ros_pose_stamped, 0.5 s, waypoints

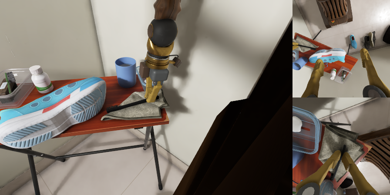R 377 -372 38, 7 10 -99, -85 53 -1, 5. L 430 -8 309, 0 0 -100, 0 100 0, 100. Camera 142 -65 364, 48 -59 -65, -76 -64 1
right_pose: {position: {x: 0.3768, y: -0.3716, z: 0.0383}, orientation: {x: -0.484, y: 0.873, z: 0.028, w: 0.055}}
right_gripper: {position: 0.0050}
left_pose: {position: {x: 0.4304, y: -0.0082, z: 0.3086}, orientation: {x: 0.000, y: -1.000, z: 0.000, w: 0.001}}
left_gripper: {position: 0.1000}

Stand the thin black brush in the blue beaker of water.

right_pose: {position: {x: 0.4039, y: -0.4053, z: 0.1870}, orientation: {x: -0.528, y: 0.836, z: -0.098, w: -0.110}}
right_gripper: {position: 0.0000}
